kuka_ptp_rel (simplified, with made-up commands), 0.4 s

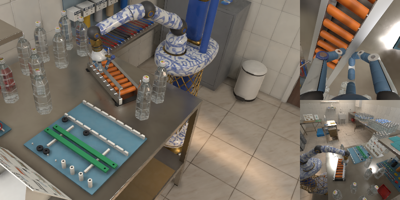R joints 12 51 -10 58 8 82 -2, 597 -151 124, -16 7 -98, 94 -30 -18, 12, tips 0 -20 146, 6 9 141, -6 9 141. Torso joints 577. Base. Camera 1652 878 1200, -63 -41 -66, -60 79 9

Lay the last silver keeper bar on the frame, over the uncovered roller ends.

PTP_REL {A1 0.20, A2 0.56, A3 0.03, A4 -0.21, A5 0.02, A6 -0.34, A7 -0.16}
GRIP(0.1)
